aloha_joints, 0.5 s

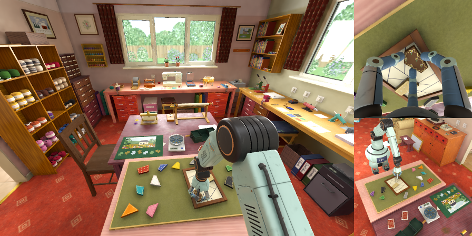R joints -4 41 109 -1 27 -28, 465 34 56, -1 -1 -100, 83 55 -1, 39, tips 0 -29 147, 24 13 147, -23 13 147. Torso joints 317. Base. Head -6 30. Camera 59 201 794, 86 -9 -50, -10 -99 0
[-0.074, 0.712, 1.900, -0.024, 0.464, -0.490, 0.27, 0.000, -0.029, 0.147, 0.024, 0.013, 0.147, -0.023, 0.013, 0.147, 0.317, 0.000, 0.000, 0.000, -0.102, 0.521]

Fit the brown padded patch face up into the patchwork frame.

[-0.074, 0.746, 1.893, -0.025, 0.442, -0.489, 0.17, 0.000, -0.026, 0.146, 0.018, 0.011, 0.145, -0.018, 0.011, 0.145, 0.317, 0.000, 0.000, 0.000, -0.102, 0.521]
